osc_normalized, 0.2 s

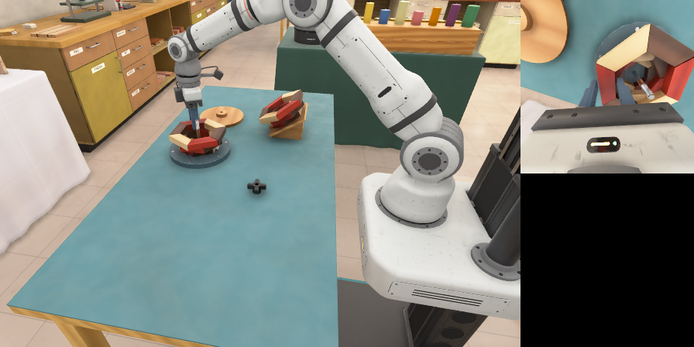R 683 -186 72, 0 0 -100, -51 86 -1, 36. Base. Camera 313 630 513, 16 -79 -59, -98 -19 0

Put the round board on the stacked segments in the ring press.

[-0.005, -0.001, 0.029, 0.000, 0.000, 0.000, 0.23, 0.000, 0.000, 0.000]
